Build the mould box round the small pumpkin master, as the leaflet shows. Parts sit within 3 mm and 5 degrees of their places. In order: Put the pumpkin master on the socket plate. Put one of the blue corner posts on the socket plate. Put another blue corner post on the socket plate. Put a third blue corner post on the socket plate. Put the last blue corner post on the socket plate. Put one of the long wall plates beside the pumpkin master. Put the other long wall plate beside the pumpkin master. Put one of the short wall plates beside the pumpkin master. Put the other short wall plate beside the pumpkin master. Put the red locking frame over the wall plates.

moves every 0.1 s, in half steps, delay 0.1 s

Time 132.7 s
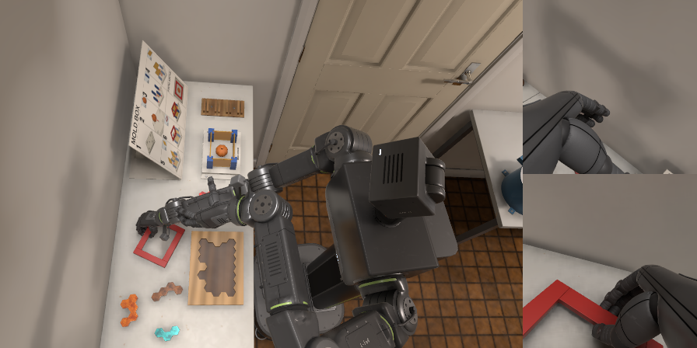C565 R445852346489595470406500534015t513524604i518552605m504552605r490552602l477550592e541786372 L490714331454552572568469566081t513510603i518411604m503410605r489410602l476412586e544679243

R502460500r500498499
R504456499
R504466499t500517494i499492497m500496498l500499500
R504478499t500516495m500496499r500499500
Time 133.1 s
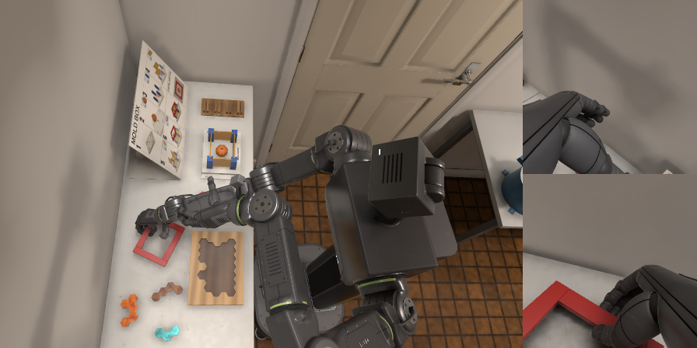C565 R445847346489595470406500534015t513523605i518551605m503551605r490551602l477550592e542787373 L490714331454552572568469566081t513510603i518411604m503410605r489410602l476412586e544679243

hold
Rt501519493i500491497
Rm500495498l500498499
Rr500498499
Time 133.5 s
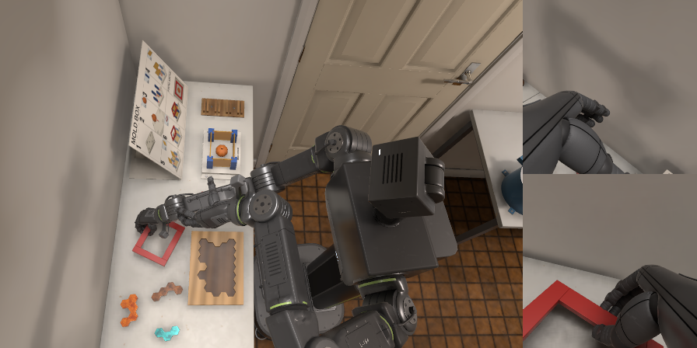C565 R445845346489595470406500534015t513524604i518551605m503551605r490551602l477550592e543787374 L490714331454552572568469566081t513510603i518411604m503410605r489410602l476412586e544679243

R505496503t501519493i499490497
R515486522500496500500
R527474543498492500500t500520493m501495498r500499500l501500500e526514558
R543460571498488500500i500489496e542518587
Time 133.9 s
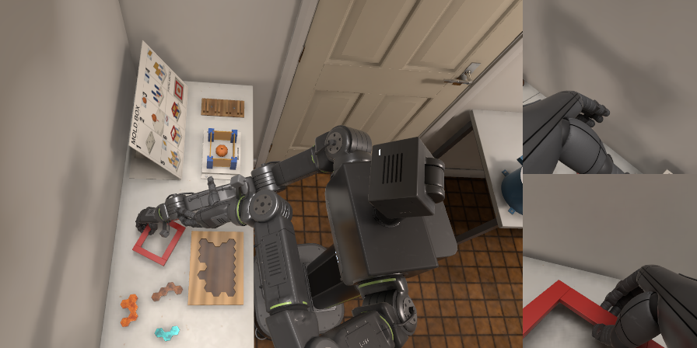C565 R446844347489595470406500534015t513524604i517552605m503551605r490551602l477549591e544788375 L490714331454552572568469566081t513510603i518411604m503410605r489410602l476412586e544679243

R557450590498486500500e555516607
R566442605498484500500t500519494l499500500e563508620
R572438614498482500500
R575438617498480500500
